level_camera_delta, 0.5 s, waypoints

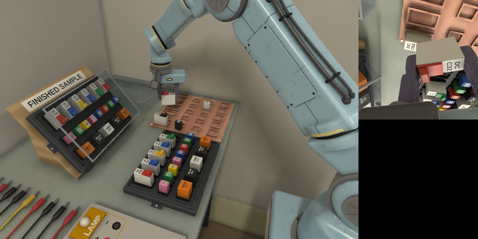R -54 392 707, 0 100 0, 100 0 9, 45. Base. Camera 1351, 1 57 82, 100 -1 0

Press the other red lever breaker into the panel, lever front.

R516502466500417500492
